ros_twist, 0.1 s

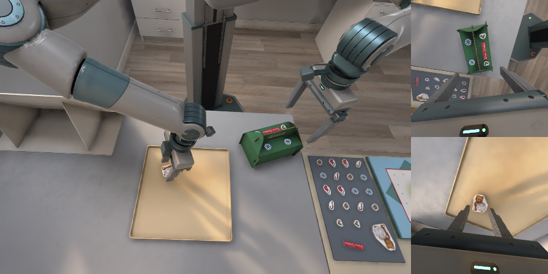R 480 -436 30, -4 -34 -94, 99 -12 0, 58. L 556 -13 168, 0 0 -100, -99 16 0, 123. Base. Camera 726 -437 644, -43 24 -87, 42 91 4

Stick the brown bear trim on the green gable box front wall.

right_twist: {linear: {x: 0.001, y: 0.000, z: -0.008}, angular: {x: 0.00, y: 0.00, z: 0.00}}
right_gripper: {position: 0.058}
left_twist: {linear: {x: 0.000, y: 0.000, z: 0.000}, angular: {x: 0.00, y: 0.00, z: 0.00}}
left_gripper: {position: 0.123}
cmd_vel: {linear: {x: 0.000, y: 0.000}, angular: {z: 0.00}}
